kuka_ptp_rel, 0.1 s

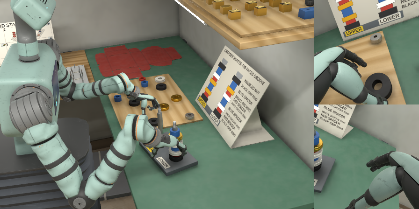R joints 21 13 11 129 77 -131 68, 440 -220 967, 0 34 -94, 100 0 0, 81, tips 13 -10 103, 18 89 104, 3 90 105. L joints 8 33 -17 123 37 -92 97, 444 228 855, 18 -33 -93, -88 -48 0, 47, tips 12 2 105, 12 -80 105, 5 -36 62. Torso joints 272. Base. Camera 293 -1304 1765, 10 87 -49, 99 -15 -6

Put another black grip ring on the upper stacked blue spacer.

L: PTP_REL {A1 -0.28, A2 -0.13, A3 -0.52, A4 -0.83, A5 -1.12, A6 1.42, A7 -0.37}
L: GRIP(45.5)
L: SET_thumb({thumb_x 0.0, thumb_y -1.6, thumb_z 0.1})
L: SET_index({index_x -0.1, index_y 1.5, index_z 0.1})
